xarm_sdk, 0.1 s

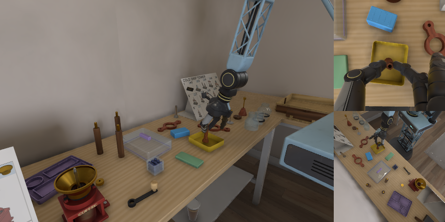R 569 85 88, 39 6 -92, 16 -99 0, 13, tips 0 -19 176, 30 106 171, 0 17 178, -30 95 177. Camera 0 687 467, 79 -51 -34, -54 -84 -1
arm.set_servo_cartesian([568.8, 84.7, 88.1, 179.9, -23.4, 9.0])
arm.set_gripper_position(71)
arm.move_thumb(0.0, -18.9, 175.5)
arm.move_index(30.3, 106.3, 171.4)
arm.move_middle(0.0, 17.0, 177.9)
arm.move_ring(-30.3, 94.6, 176.6)

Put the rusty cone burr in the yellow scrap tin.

arm.set_servo_cartesian([568.9, 84.8, 83.0, 179.9, -23.4, 9.0])
arm.set_gripper_position(0)
arm.move_thumb(0.0, -12.1, 173.5)
arm.move_index(30.3, 108.3, 170.4)
arm.move_middle(0.0, 6.1, 173.6)
arm.move_ring(-30.3, 94.6, 176.7)
